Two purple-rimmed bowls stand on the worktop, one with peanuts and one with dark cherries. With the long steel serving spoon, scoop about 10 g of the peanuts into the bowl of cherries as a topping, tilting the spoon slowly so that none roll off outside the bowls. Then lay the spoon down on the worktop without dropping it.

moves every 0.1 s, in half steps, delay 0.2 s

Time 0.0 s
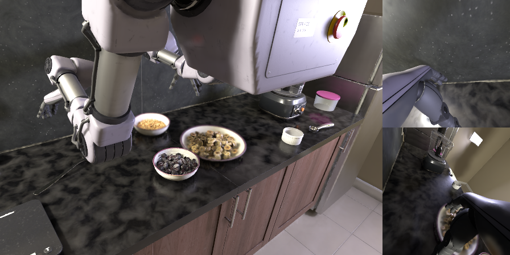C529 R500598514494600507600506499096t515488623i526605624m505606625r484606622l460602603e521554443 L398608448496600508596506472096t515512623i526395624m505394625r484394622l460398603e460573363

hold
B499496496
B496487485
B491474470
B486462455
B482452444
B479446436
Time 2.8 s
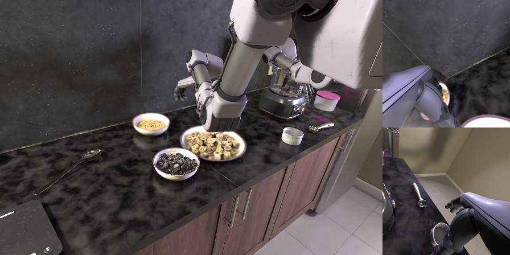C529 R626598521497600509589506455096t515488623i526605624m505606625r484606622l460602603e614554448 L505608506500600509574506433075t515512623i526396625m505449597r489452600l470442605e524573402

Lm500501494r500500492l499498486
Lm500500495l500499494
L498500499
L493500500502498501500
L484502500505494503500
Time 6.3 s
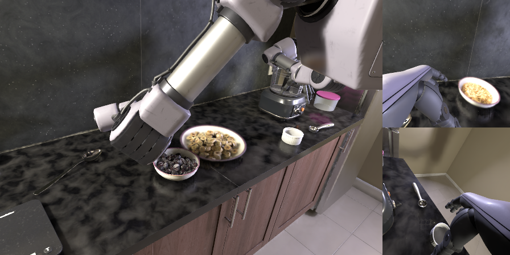C529 R626598521497600509589506455096t515488623i526605624m505606625r484606622l460602603e614554448 L446621460538577550572509431071t515512623i526396624m505457574r489460566l473462560e482560350

L437516417458466497500
L435508421463464504500
L434500427467464509500
L435492432472462512500
L439486442479464513500
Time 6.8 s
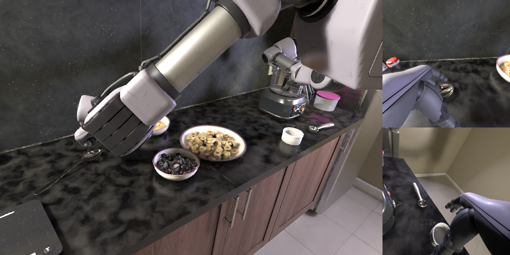C529 R626598521497600509589506455096t515488623i526605624m505606625r484606622l460602603e614554448 L429626436530591527588484456071t515512623i526396624m505457574r489460566l473462560e474552344

L447484448482468515500
L450480455485472514500
L457478463489476515500
L462480469492478514500
L471484474495482513500
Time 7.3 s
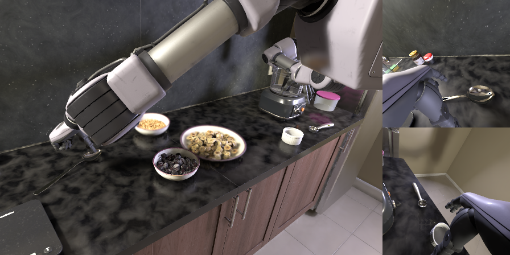C529 R626598521497600509589506455096t515488623i526605624m505606625r484606622l460602603e614554448 L413622422512598517599490486071t515512623i526396624m505457574r489460566l473462560e469545341

L478486483496486511500
L484490488498492508500
L492494493498496503500
L498498496499498502500
hold
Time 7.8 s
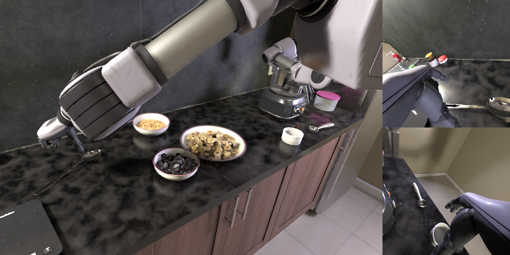C529 R626598521497600509589506455096t515488623i526605624m505606625r484606622l460602603e614554448 L406618416500599514600500499071t515512623i526396624m505457574r489460566l473462560e468542340

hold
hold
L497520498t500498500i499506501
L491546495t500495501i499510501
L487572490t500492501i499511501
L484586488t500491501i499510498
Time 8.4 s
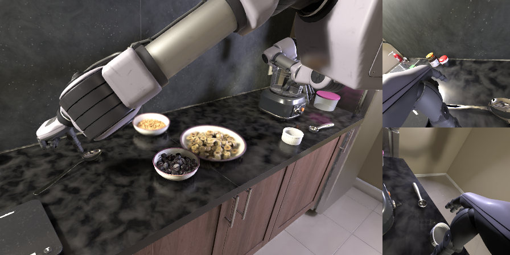C529 R626598521497600509589506455096t515488623i526605624m505606625r484606622l460602603e614554448 L406618416500599514600500500071t515512623i526396625m505457574r489460566l473462560e469544341

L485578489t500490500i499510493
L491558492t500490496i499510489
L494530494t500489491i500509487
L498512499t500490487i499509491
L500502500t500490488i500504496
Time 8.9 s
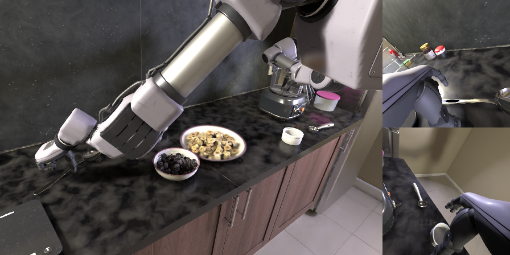C529 R626598521497600509589506455096t515488623i526605624m505606625r484606622l460602603e614554448 L403638413501599514600500500045t515496624i524417618m505457574r489460566l473462560e478558350

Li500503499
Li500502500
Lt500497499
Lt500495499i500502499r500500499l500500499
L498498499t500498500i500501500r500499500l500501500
